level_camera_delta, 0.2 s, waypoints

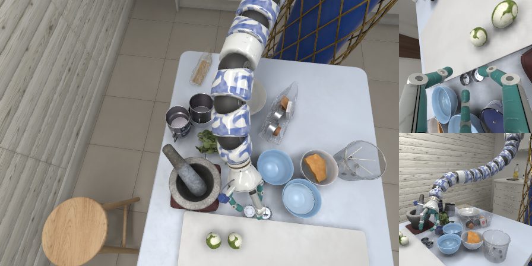R 137 677 25, 29 70 -65, -29 71 64, 56, tips 0 -36 146, 31 18 147, -31 18 147. Camera 761, -2 94 35, 100 2 0

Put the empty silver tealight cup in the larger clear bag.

R504524488500501500500t500500500i500500500m500500500
